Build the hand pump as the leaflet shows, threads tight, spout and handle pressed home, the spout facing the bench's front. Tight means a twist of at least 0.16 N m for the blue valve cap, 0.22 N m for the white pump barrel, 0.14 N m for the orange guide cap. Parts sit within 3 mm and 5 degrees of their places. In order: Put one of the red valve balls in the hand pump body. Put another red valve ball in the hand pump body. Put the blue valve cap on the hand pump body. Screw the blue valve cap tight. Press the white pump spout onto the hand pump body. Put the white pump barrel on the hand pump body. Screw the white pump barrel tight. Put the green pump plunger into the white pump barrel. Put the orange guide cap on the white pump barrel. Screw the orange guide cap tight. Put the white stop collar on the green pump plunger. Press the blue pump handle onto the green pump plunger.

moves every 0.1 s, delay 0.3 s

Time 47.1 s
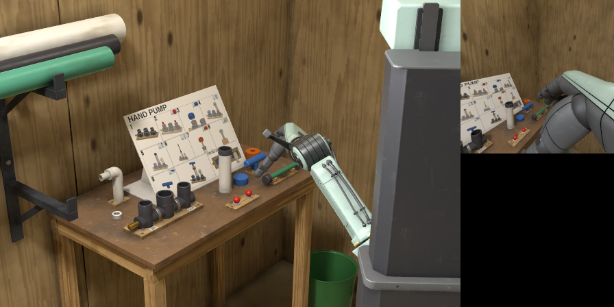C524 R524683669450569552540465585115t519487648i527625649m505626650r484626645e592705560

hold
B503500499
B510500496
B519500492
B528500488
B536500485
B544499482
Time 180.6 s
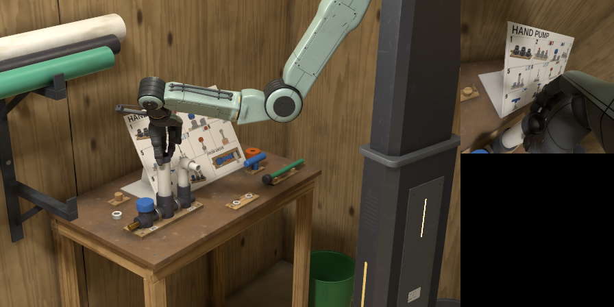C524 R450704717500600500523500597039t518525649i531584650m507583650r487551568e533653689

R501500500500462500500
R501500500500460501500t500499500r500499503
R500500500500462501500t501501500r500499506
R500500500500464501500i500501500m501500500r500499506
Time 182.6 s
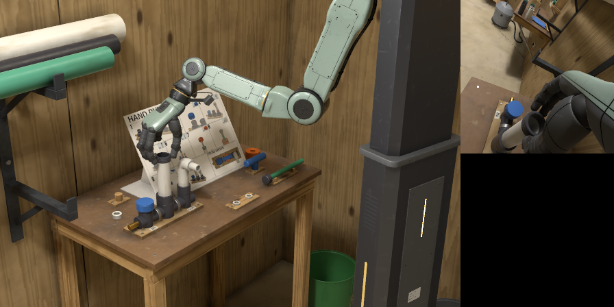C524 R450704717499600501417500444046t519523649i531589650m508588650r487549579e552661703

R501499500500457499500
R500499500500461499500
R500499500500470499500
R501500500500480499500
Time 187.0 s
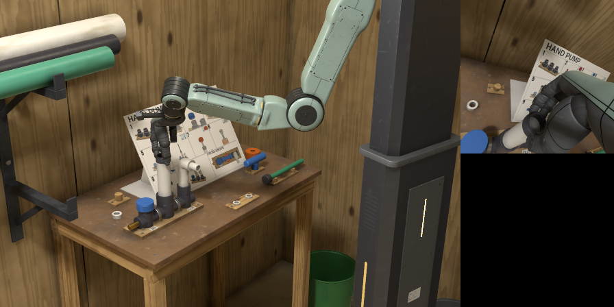C524 R449705717499600500476499597034t514528648i532580650m509582650r487552567e548660690

Rt515533490
hold
Rt511522495i498491497m499488496
R500500500t502505499i499498499m500497499
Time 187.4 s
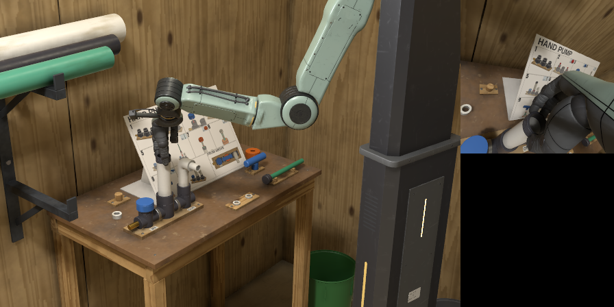C524 R449705717499600501486499599034t513528648i532580650m508582650r487552567e544659690

Rt500499500i500501500m500501500
R500500500
Rt501500500i500501500m500501500
R499498500t501500500i500501500
R499495500t501497500i500504500m500503500
R500489500t504495500i499507500m500506499r500498504
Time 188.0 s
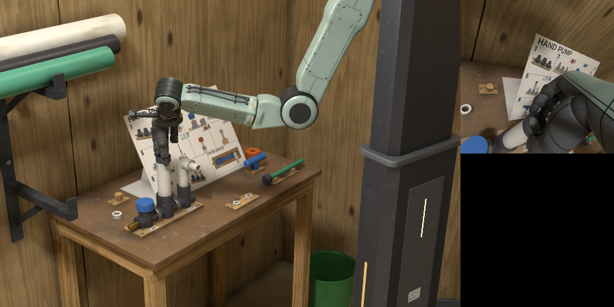C524 R449705717500600501487499599038t512526648i532581650m508584650r487552567e543658690

R500484500t506496500i499506500r500497507
R500480500t505500500m500502500r500497509
R500480500r500499507
R500486500r500500505
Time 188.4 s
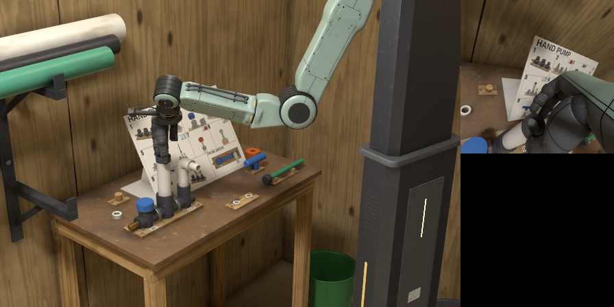C524 R449702717500600500488499599044t514523648i532585650m508587650r487551568e543658690

R501492500r500500503
hold
R500499500r500500501
Rt501501500
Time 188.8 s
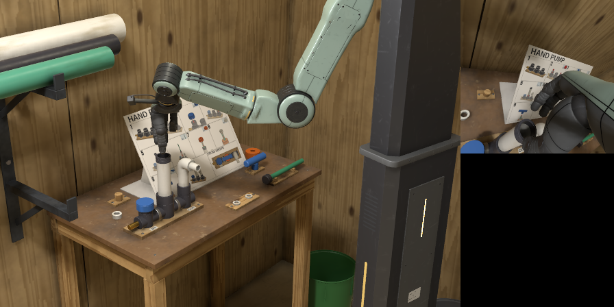C524 R449695717499600500488500599047t519523648i531589650m508589650r487549578e541658690

hold
R501500502t501502500i500498500m500497500
R505499505499499499500t500504500i500496500m500495500
R511499509499498499500i500496500m500495500
R519500517499496499500t500503500i500496500m500495500
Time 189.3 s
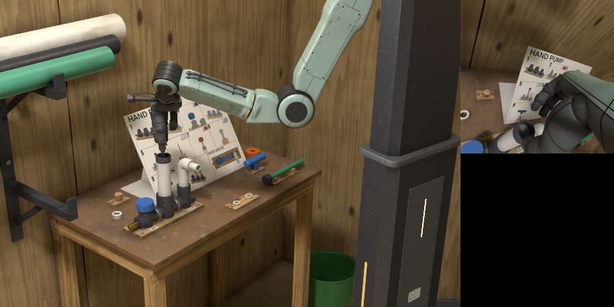C524 R449694717500600500488500599046t519523648i531589650m508589650r487549579e541657690

R526502524498493499500t500503500i500496500m500497500
R533505529497492499500
R537508532497491499500t500500501i500501500
R537509533497490499500t501509498i499496499m500495498r500500499
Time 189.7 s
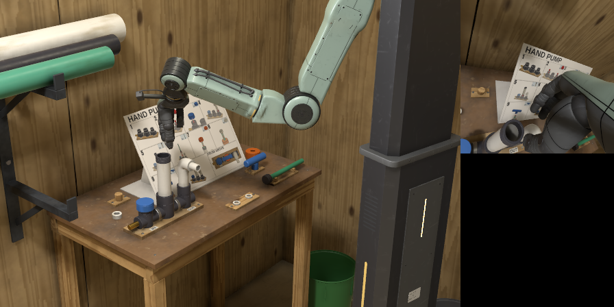C524 R455694722501600499483502598037t519527648i531584650m508583650r487549579e545659691

R537510532497490500500t500501500i500499500m500500499r500500501
R538512531498490501500t500504500i500499500m500499500r500500501
R538513531498489502500t499497501i500502501m500503501r500500501
R538514530498489503500
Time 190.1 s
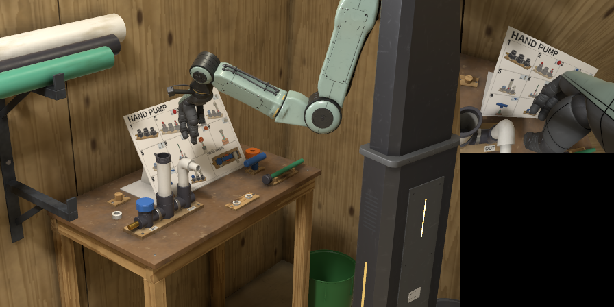C524 R472697737503600494468507595029t520532648i530581649m508579649r487549579e561664695

R538514529499490503500
R536514527500490503500
R534515525500491504500
R534516524500491504500
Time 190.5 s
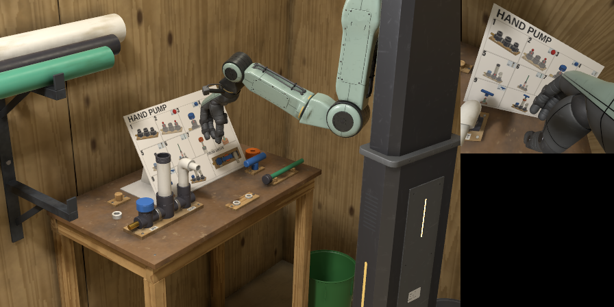C524 R489703750501599490452509587032t519531649i530582650m508582650r487549580e578666693

R534516523501491504500
R534517523502492504500
R535518523503493503500
R536520522504493503500
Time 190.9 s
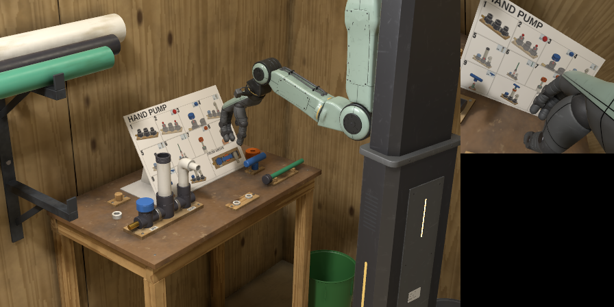C524 R504710761496599489439507579033t519530649i530582650m508582650r487549580e587666686

R536522521505493503500
R537525521506494502500
R537528520506495500500
R533528517506497499500
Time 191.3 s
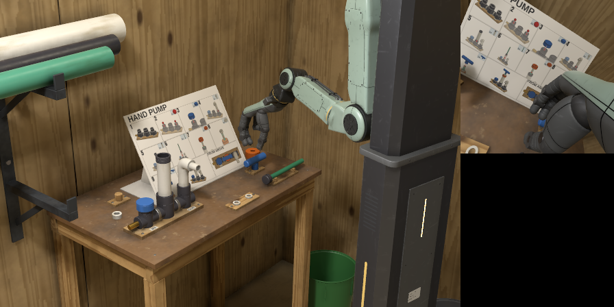C524 R520718772491599492430499572033t519530649i530582650m508582650r487549580e587665681

R527527514506498498500
R520523511506498497500
R512516507504499497500
R506509503502500498500
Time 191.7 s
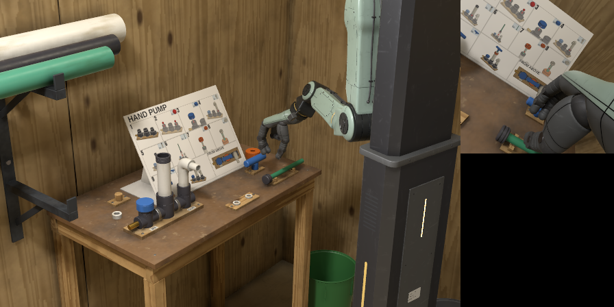C524 R535730780490599500426492567033t519530649i530582650m508582650r487549580e584665680

hold
hold
R499500499500500499500
hold
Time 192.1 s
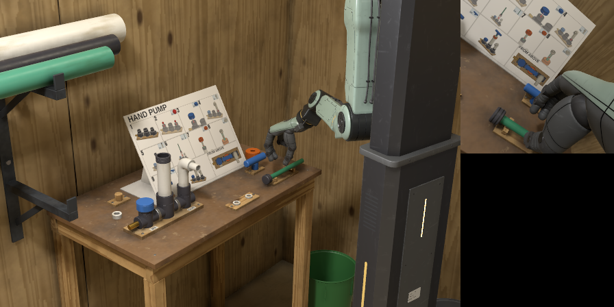C524 R540737783493600505425491565033t519530649i530582650m508582650r487549580e583665681

R500500500
R500502500
R500506500
R499511501
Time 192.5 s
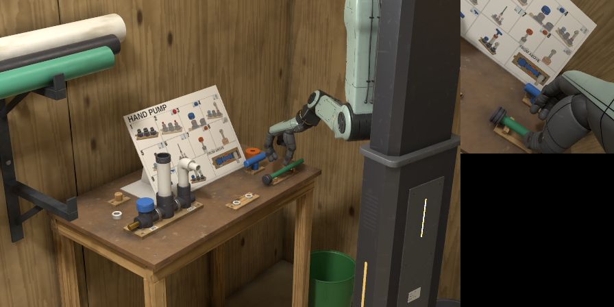C524 R540737783494600505425492565033t519530649i530582650m508582650r487549580e584665681

R499517501
R499521501501500500500
R499519501
R499514501
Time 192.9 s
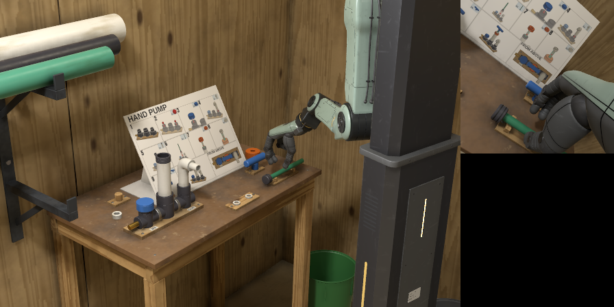C524 R540740783494600505425492565033t519530649i530582650m508582650r487549580e583666682

R499508500
R500503500
R500501500
hold
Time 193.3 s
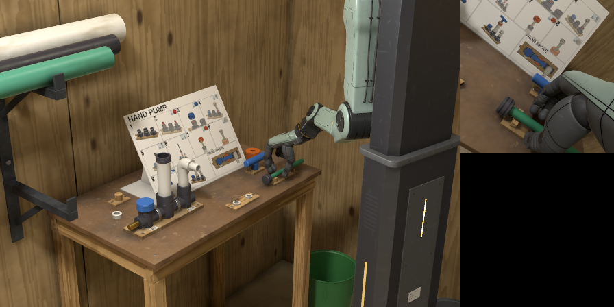C524 R539748784494600506425491565033t519530649i530582650m508582650r487549580e583666684

hold
Rt500502500i500498500m500499500
Rt500505500i500494500m500495500
Rt500505500
Rt500505500i500494500m500495500
R500501500t500504500i500494500m500495500
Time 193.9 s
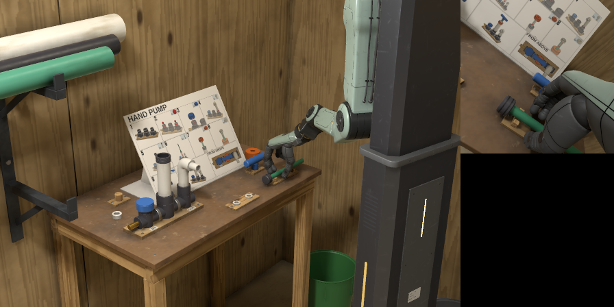C524 R539748784494600506425491565031t519531649i530581650m508581650r487549580e583666684

Rt500504500i500494500m500495500
Rt500504500i500494500m500495500
Rt500504500i500494500m500495500
Rt500499500i500499499m500495500
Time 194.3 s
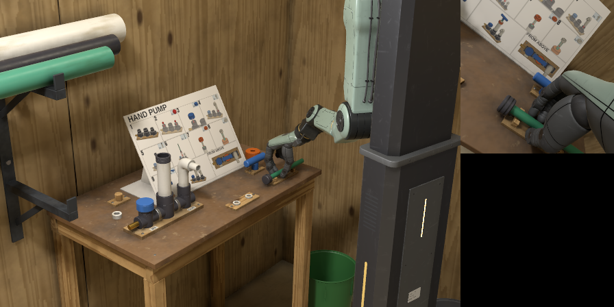C524 R539749784494600506425491565017t520537649i531573650m508575650r487549580e583666684

Rt500501500i500497499m500499500
Rt501512497i499493498m500496498r500500498
Rt502524493i498489497m499493496r500500496
R500499500t503530488i497485494m499488494
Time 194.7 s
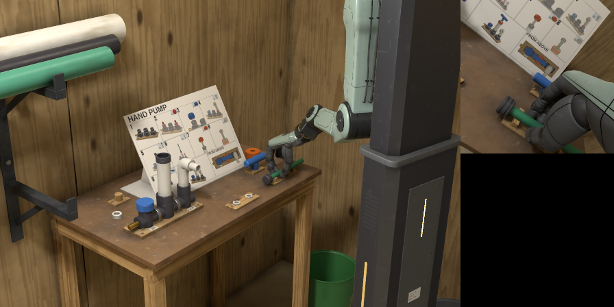C524 R539749784494600506425491565013t519537649i531570650m508570650r487549580e583666684

R499495500t503529489r500500496
R497487500501500499500t503529489i497484494m499487494r500500497
R493479500503499498500r500500497
R482473500506499495500r500500497
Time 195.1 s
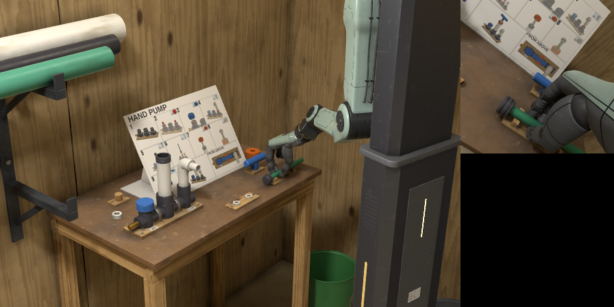C524 R539748784494600506425491565010t519540649i531569650m508569650r487549576e583666684

R472469499508498492500
R467470496510497491500t504529489r500501497
R465473495511497491500
R465474493511497492500r500501497
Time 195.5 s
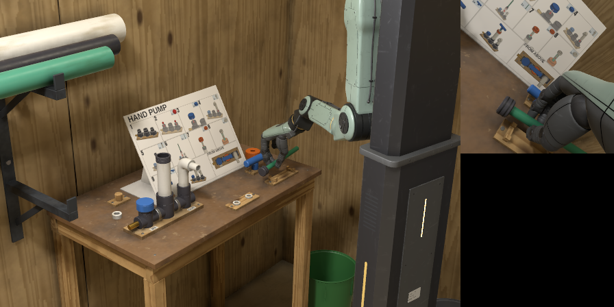C524 R534738784500599512424492564010t519540649i531568651m508569650r487549572e584665681

R466474490511497492500
R468474488511496492500r500501498
R468474486511496492500
R467474484511496492500
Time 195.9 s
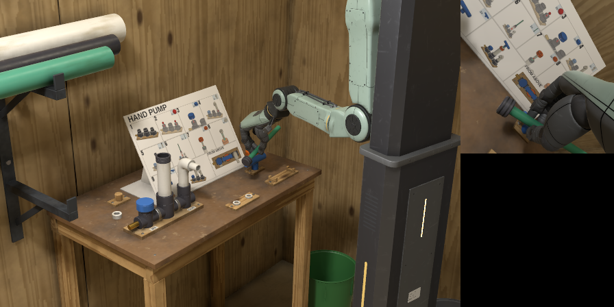C524 R519726782512595529420493559010t519540649i531568651m508569650r487550569e588665681

R467473481511496493500
R468473479512495492500
R468473477513495492500
R467473474513495492500
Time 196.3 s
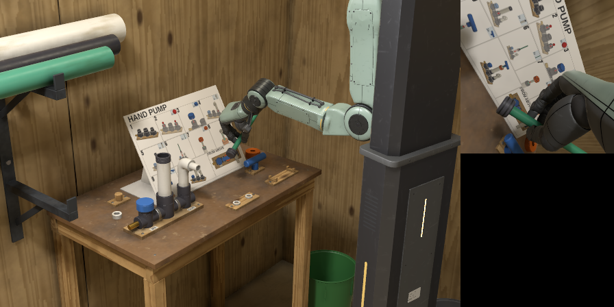C524 R504714776522586546416493553010t519540649i531568651m508569650r487551568e589666685

R467474471513495492500
R468474470514495492500
R469475469514494492500
R470477467514494493500
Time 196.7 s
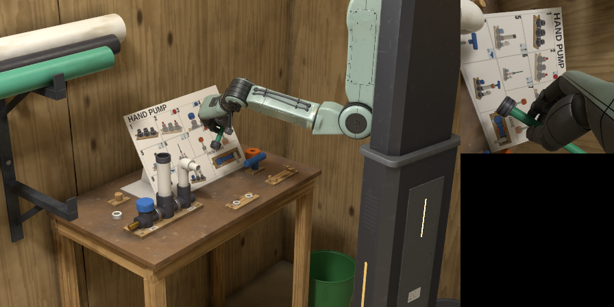C524 R490701765528572564411494545010t519540649i531568651m508569650r487551568e585666690

R470479465514495493500
R470481464515495493500
R471483463515495493500
R471486461515495494500
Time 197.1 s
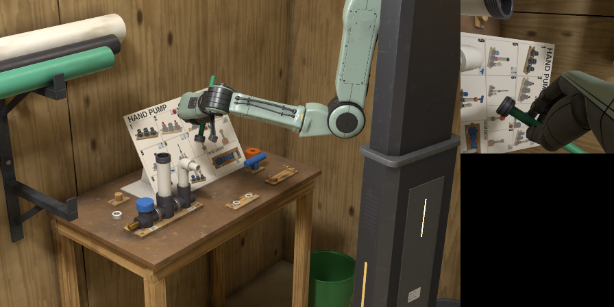C524 R476689751528552581407495536010t519540649i531568651m508569650r487551568e576666692

R471490460515495494500
R472494459515495494500
R473501461514495494500
R476509465514495495500
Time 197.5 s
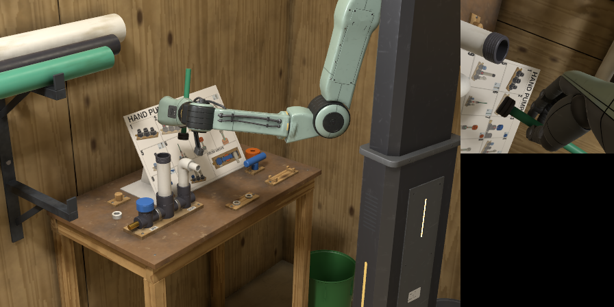C524 R463681734526528592404497528010t519540649i531568651m508569650r487551568e564664689

R483511474511496496500
R490510485506498498500
R496507494503499499500
R499503499
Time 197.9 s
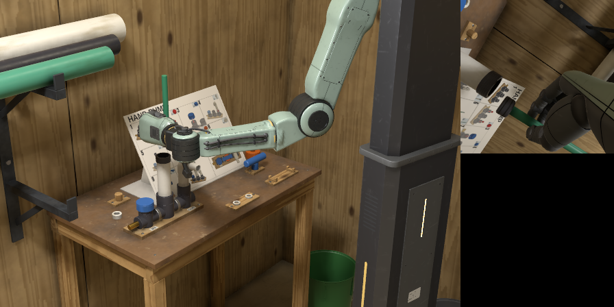C524 R451681718520504598402499520010t519540649i531568651m508569650r487551568e551661682

R500500500
hold
hold
R500500500499500501500
